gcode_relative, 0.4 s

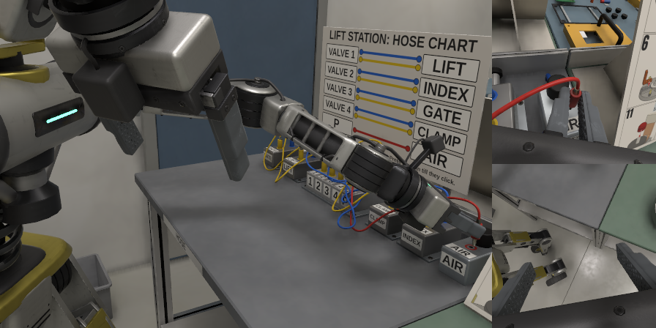R 358 -206 317, 10 51 -85, 96 -28 -5, 100. L 722 158 94, 85 18 -49, 21 -98 0, 12. Base. Camera 482 -550 431, -18 93 -33, 98 19 0

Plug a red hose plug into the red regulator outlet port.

T2 G91 G1 X0.8 Y8.5 Z-0.1 A0.0 B0.0 C0.0 S0.2
